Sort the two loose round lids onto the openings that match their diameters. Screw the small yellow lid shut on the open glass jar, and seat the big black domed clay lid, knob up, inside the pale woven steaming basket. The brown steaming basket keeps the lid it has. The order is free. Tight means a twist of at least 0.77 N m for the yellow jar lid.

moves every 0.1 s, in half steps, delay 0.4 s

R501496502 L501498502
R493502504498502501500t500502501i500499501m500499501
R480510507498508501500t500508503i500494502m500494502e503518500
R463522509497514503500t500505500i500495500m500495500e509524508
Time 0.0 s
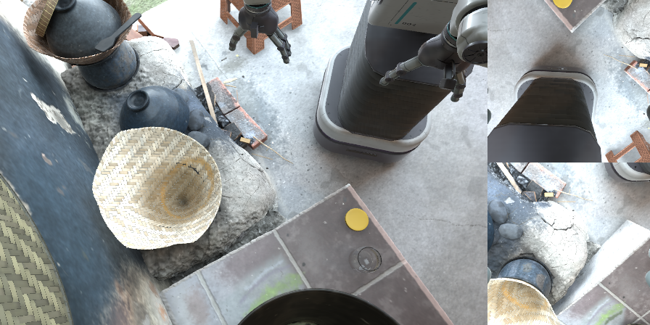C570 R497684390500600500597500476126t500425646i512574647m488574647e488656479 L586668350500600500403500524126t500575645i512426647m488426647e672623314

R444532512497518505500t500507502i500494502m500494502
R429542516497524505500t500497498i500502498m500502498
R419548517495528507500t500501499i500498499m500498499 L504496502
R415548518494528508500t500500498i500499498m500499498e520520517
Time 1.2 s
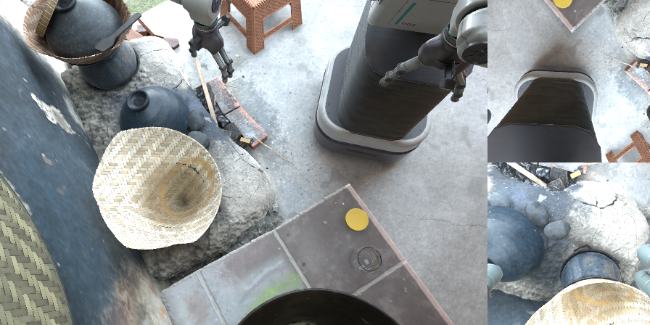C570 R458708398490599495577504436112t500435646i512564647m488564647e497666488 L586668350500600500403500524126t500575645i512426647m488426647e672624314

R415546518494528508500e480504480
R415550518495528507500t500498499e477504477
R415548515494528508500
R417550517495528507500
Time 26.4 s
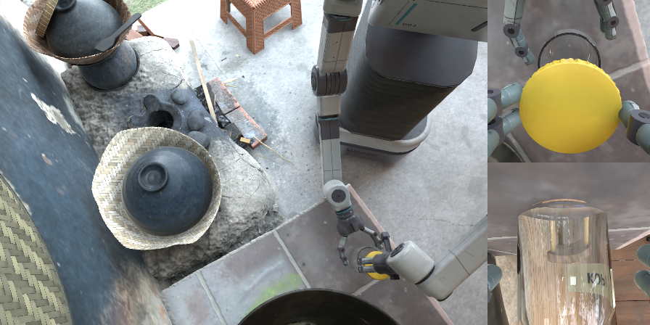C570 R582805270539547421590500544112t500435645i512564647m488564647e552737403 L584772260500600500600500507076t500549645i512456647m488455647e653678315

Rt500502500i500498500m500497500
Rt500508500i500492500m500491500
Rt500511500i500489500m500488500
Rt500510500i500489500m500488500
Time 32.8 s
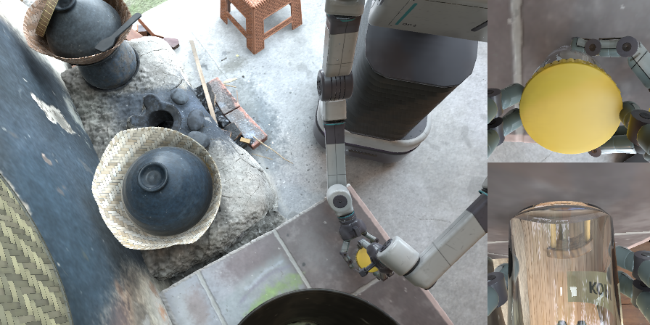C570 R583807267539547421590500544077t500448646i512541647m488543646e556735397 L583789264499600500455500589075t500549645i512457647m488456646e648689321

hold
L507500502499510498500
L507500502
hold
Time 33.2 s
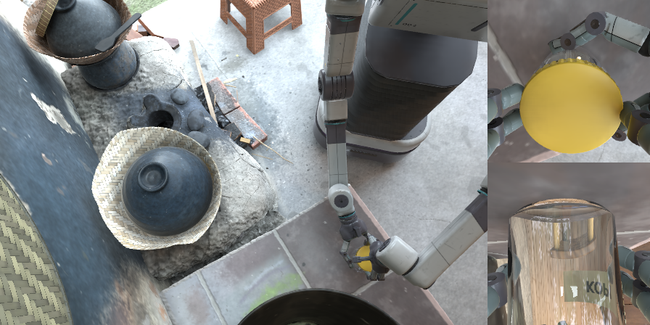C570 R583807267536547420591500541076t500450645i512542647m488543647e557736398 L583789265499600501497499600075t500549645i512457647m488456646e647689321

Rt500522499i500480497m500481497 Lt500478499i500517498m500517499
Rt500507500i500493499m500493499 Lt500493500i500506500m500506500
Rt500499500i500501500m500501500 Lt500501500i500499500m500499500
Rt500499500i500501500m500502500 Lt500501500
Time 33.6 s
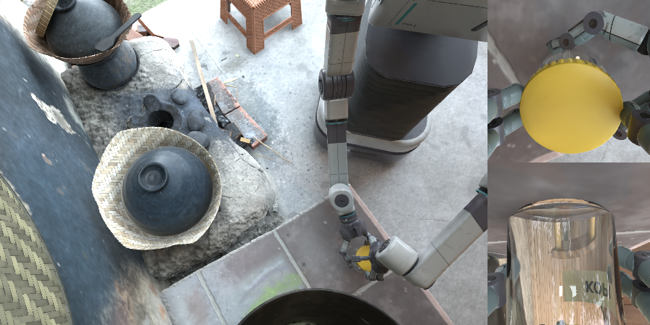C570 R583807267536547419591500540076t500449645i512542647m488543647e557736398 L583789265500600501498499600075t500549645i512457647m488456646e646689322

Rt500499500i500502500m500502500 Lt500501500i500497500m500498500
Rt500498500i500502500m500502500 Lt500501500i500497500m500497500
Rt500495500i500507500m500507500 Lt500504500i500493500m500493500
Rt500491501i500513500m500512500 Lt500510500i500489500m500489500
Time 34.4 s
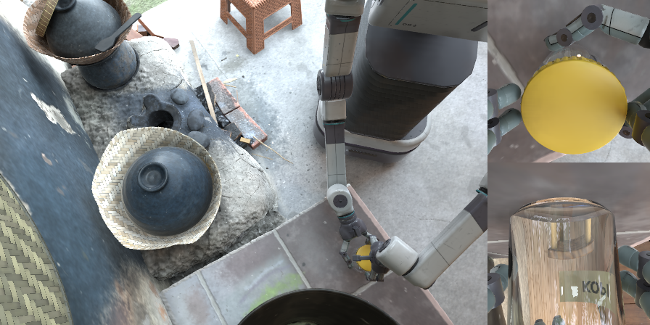C570 R583807267538547421590500544088t500444645i512548647m488549647e556736397 L584790265500600500502500600087t500555645i512451647m488451646e646690322

Lt500497500
hold
R498494504t500498500i500502500m500502500 L501492504t500501500i500498500m500497500
R493488514t500492500i500508500m500508500 L501476504t500506500i500494500m500493500
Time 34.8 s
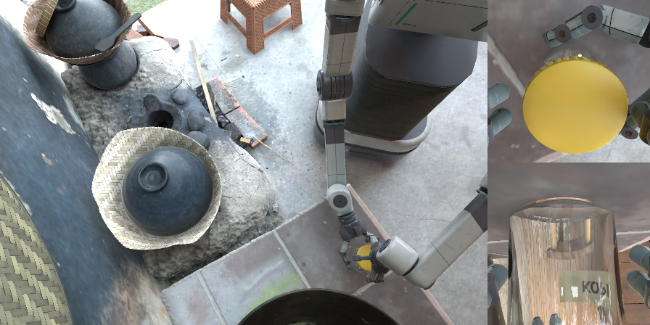C570 R583807267539547421590500544100t500440645i512557647m488557647e556736397 L583790264500600500502500600099t500560645i512443647m488444646e646689322

R487480527 L504458505m500494500
R478470545t500495500i500505500 L505434506e533460471
R472462559 L506416510e541446467
R465454570 L512402516
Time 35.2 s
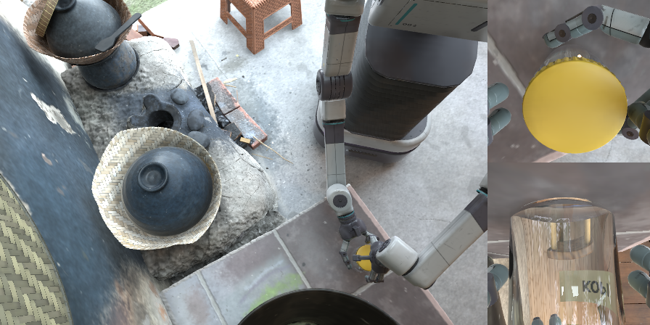C570 R583807267539547421590500544102t500440645i512559647m488559646e556736398 L583789265500600500502500600100t500559645i512442647m488442646e646689322

R464450577e432498580 L516398521
R467454571 L516404521
R473460561 L514418519
R480470544 L512438516
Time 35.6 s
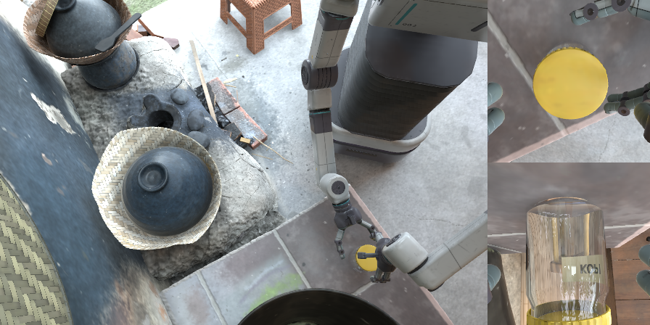C570 R578801278538547421590500543115t500433645i512565647m488565646e545738409 L584774266500600500502500600109t500564645i512438647m488437646e655680315

R488478529 L509458511
R493486514 L505478506
hold
R500496500 L501496502
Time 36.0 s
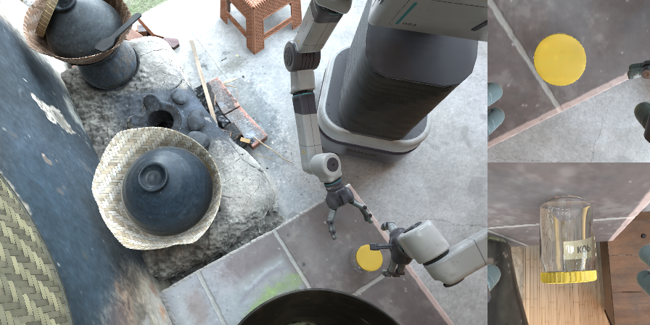C570 R571792292538547421590500543115t500433645i512565647m488565646e532737426 L587756270500600500502500600109t500564645i512438647m488437646e667667309

hold
L501496502
hold
R501498502
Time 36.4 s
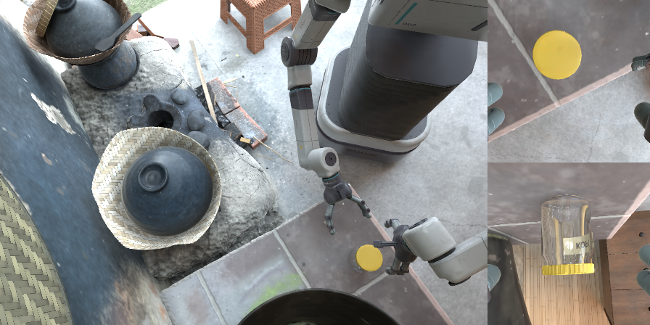C570 R570790295539547421590500544115t500433645i512565647m488565646e529736430 L588752271500600500502500600109t500564645i512438647m488437646e670664309

hold
hold
R500498500
hold
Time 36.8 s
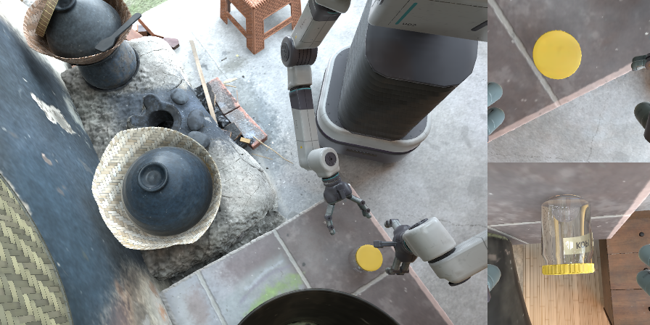C570 R570790295539547421590500544115t500433645i512565647m488565646e529736430 L588752271500600500502500600109t500564645i512438647m488437646e670664309

hold
hold
hold
hold
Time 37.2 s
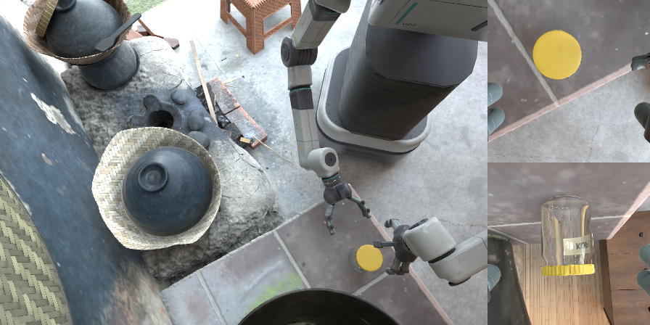C570 R570791295539547421590500544115t500433645i512565647m488565646e529736430 L588752271500600500502500600109t500564645i512438647m488437646e670664309

hold
R501496502
hold
hold
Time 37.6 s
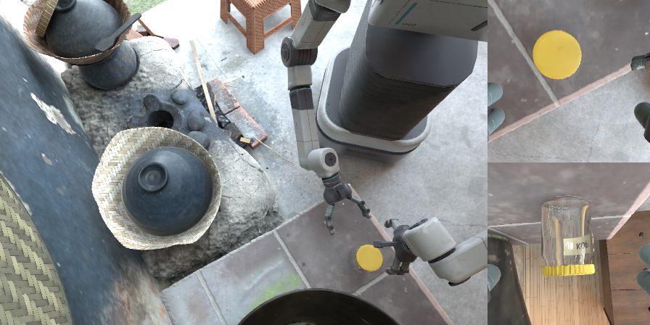C570 R570791295539547421590500544115t500433645i512565647m488565646e529736430 L588752271500600500502500600109t500564645i512438647m488437646e670664309

hold
hold
hold
hold
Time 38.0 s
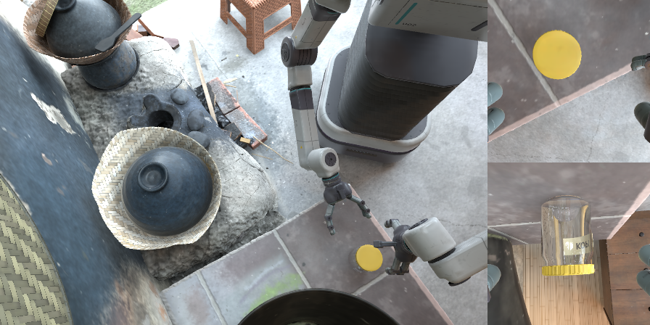C570 R570791295539547421590500544115t500433645i512565647m488565646e529736430 L588752271500600500502500600109t500564645i512438647m488437646e670664309

hold
hold
hold
hold
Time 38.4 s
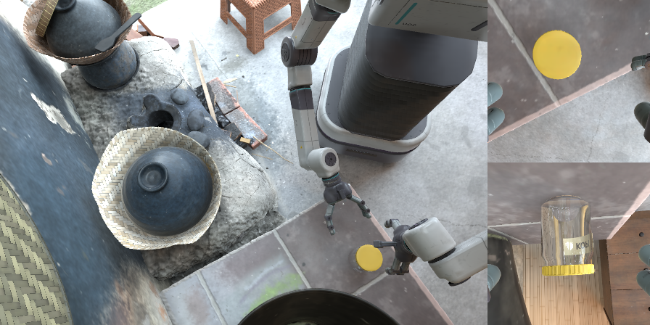C570 R570791295539547421590500544115t500433645i512565647m488565646e529736430 L588752271500600500502500600109t500564645i512438647m488437646e670664309

done
